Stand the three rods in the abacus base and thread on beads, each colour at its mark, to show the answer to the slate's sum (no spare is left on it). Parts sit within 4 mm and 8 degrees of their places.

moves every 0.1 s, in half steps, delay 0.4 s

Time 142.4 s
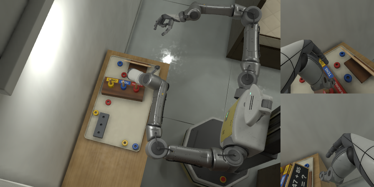C569 R544882504445560441427500568027t514521634i516581636m507547580r489544571e677854509 L509894432508596527590505457027t514480634i516420635m507453580r489457572e535864316

L504532523496506500500
L503512510
hold
L500498496501500502500
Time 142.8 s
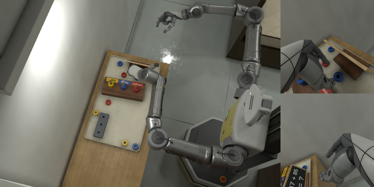C569 R547882507443558441428500569027t514521634i516581636m507547580r489544571e681854508 L510911443511598517584500446027t514480634i516420635m507453580r489457572e537872330

R501498497
hold
hold
hold
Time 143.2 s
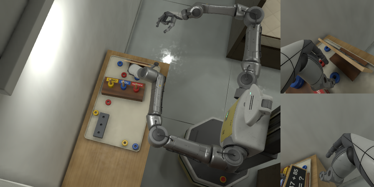C569 R547882507443558441428500569027t514521634i516581636m507547580r489544571e681854508 L511914446511598516583500444027t514480634i516420635m507453580r489457572e538874334

R500496493 L501496495
hold
hold
hold
L501518497
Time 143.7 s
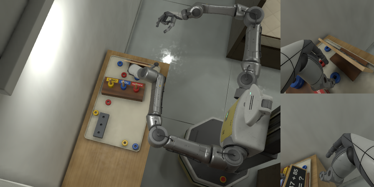C569 R547882507443558441428500569027t514521634i516581636m507547580r489544571e681855508 L510914446511598516583500444027t514480634i516420635m507453580r489457572e538874334

L501540497e499520505
L502550499
L502548499
L501542497
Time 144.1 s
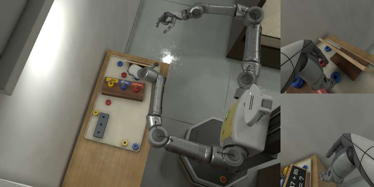C569 R547882507443558441428500569027t514521634i516581636m507547580r489544571e680854508 L510914445510598516583500444027t514480634i516420635m507453580r489457572e538874333

L501532497
L501516497
hold
hold
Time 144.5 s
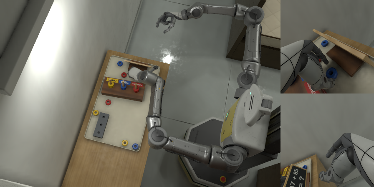C569 R547882507443558441428500569027t514521634i516581636m507547580r489544571e680854508 L510925446511598516583500444027t514480634i516420635m507453580r489457572e538879333

hold
Lt500498500i500504500
Lt501496500i500505500
Li500505500
Lt501496501i500505500
Li500505500
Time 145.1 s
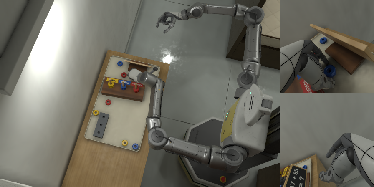C569 R547882507443558441428500569027t514521634i516581636m507547580r489544571e680854508 L510929445511598516583500444027t514480634i516420635m507453580r489457572e538882333

Lt501496500i500505500
Lt500498500i500502500
Lt500494499i500505499m500500499r500500499
Lt501490498i501510497m500500497r500500497
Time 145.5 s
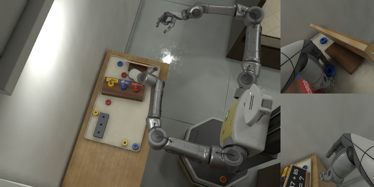C569 R547882507443558441428500569027t514521634i516581636m507547580r489544571e680854508 L510929445511598516583500444021t514476634i516425636m507453580r489457572e538882333

Lt501488497i502512497m500500496r500500497
L501486497t501488497r500500497
L502466496t501487497i501512497m500500497r500500497
L502442496500498500500t501487497m500500497r500500497
L500422496t501488498m500500497r500500497e501452506
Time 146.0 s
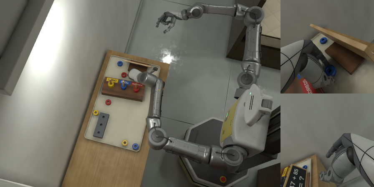C569 R547882507444558441428500569027t514521634i516581636m507547580r489544571e680854508 L510929445511598516583500444017t514474634i516428636m507453579r489457570e538882333

L492410486500490500500t501488498m500500497r500499497e501444502
L483406470500478500500t501487497m500500497r500499497e501444497
L475410457500468500500t501487497i502512497m500500497r500499497e501444490
L470414448500464500500t501487497m500500497
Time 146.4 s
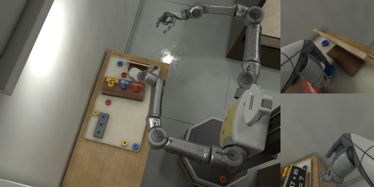C569 R547882507444558441428500569027t514521634i516581636m507547580r489544571e680854508 L510922445510598516584500445017t515473634i516428635m507453575r489457566e538879333

L466428441500464500500t500488497m500499498r500499498
L460450433500464500500t501488497m500499498
L453472426498466501500t501488497m500499499r500498499
L451488422497468499500t501487497m500499499
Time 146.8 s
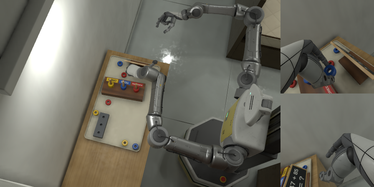C569 R547882507444558441428500569027t514521634i516581636m507547580r489544571e680854508 L507903440508598518591500458017t515473634i516428635m507453571r489455562e538866331

L455498429499472498500t500488498
L465502444500478500500t500488498e495498480
L479500464498486501500t500487497
L494498485498494501500t500487497
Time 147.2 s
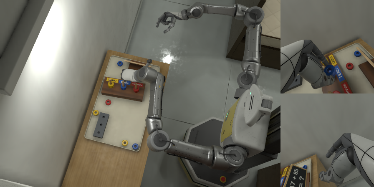C569 R547882507444558441428500569027t514521634i516581636m507547580r489544571e680854508 L497891426503598519599500484017t515473634i516428635m507452568r489454560e537860324

Lt500487497
R501498497 Lt500488497
Lt500488497
L501498506501500502500t500488497
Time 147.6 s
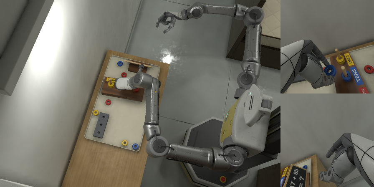C569 R547882507443558441428500569027t514521634i516581636m507547580r489544571e680854508 L490891414500598519600500500018t515474634i516428635m507451568r489453560e536859318

L502500527502500503500t500488497
L502500540502500503500t500488497
L504502544502500503500t500488498
L502508531502500503500t500488498
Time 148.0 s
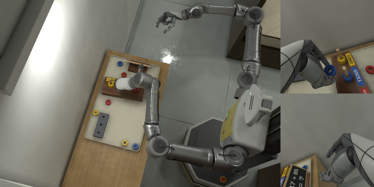C569 R547882507443558441428500569027t514521634i516581636m507547580r489544571e680854508 L489892414500598519600500501018t515474634i516428635m507451568r489453560e536859318

L501518513t500487498
L501526502503500501500t500487497
L501528497t500487497
L501524495503500501500t500487497
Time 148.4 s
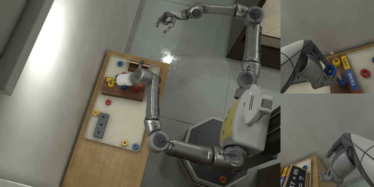C569 R547882507443558441428500569027t514521634i516581636m507547580r489544571e680854508 L489892422498598520600502501018t515474634i516428635m507451568r489453560e537860325

L503514494507500500500t500488497e496512489
L500504493514500501500t500488497e494510478
L500504493521500500500t500488497
L502508492525500499500t500488497
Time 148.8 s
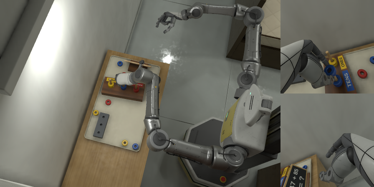C569 R547882507444558441428500569027t514521634i516581636m507547580r489544571e680854508 L489897424497598521600503501017t515473634i516428635m507451568r489453560e537864326

L502508492528500500500t500488497
L502510492528500500500t499488497
L500510493525500499500t499488497
L500518493516500500500t499488498
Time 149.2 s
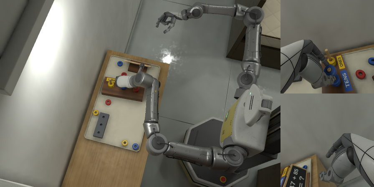C569 R547882507444558441428500569027t514521634i516581636m507547580r489544571e680855508 L489900424497595530600503501018t515474634i516428635m507451568r489453560e535867321

L501532495502500499500t499488498
L502540499493500500500t499488498
L502538499491500501500t499487497
L501526497493500500500t499487497
